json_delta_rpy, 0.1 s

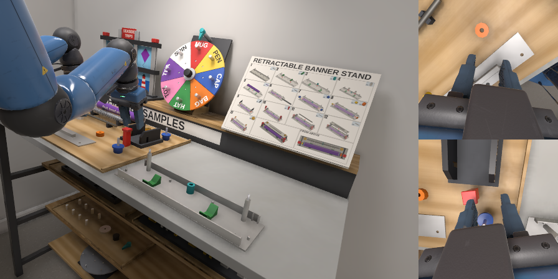R 570 29 1022, 33 10 -94, 26 -97 -1, 39. L 517 213 1022, 17 -10 -98, -78 -63 -7, 39. Base. Camera 49 -564 1258, 82 48 -32, 54 -83 15

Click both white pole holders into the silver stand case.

{"right": {"position": {"x": 5.7, "y": 23.2, "z": 0.0}, "rotation": {"roll": 0.4, "pitch": -1.2, "yaw": 1.3}}, "left": {"position": {"x": -1.0, "y": 13.2, "z": 0.5}, "rotation": {"roll": -0.1, "pitch": -0.1, "yaw": -4.2}}}
